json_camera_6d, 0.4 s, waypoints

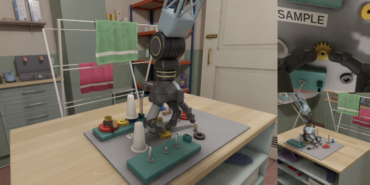R 87 129 583, 1 97 25, 75 -17 64, 22, tips 0 -26 157, 30 123 158, 0 20 159, -30 123 158. Camera 1163, -3 -97 -26
{"arm": {"position": [0.087, 0.129, 0.583], "rotation": [-0.658, -0.183, 0.730, 0.753, -0.172, 0.635], "gripper": 0.022, "thumb": [0.000, -0.026, 0.157], "index": [0.030, 0.123, 0.158], "middle": [0.000, 0.020, 0.159], "ring": [-0.030, 0.123, 0.158]}}

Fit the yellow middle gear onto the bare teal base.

{"arm": {"position": [0.088, 0.138, 0.586], "rotation": [-0.658, -0.183, 0.730, 0.753, -0.171, 0.636], "gripper": 0.023, "thumb": [0.000, -0.024, 0.158], "index": [0.030, 0.125, 0.156], "middle": [0.000, 0.022, 0.160], "ring": [-0.030, 0.125, 0.156]}}
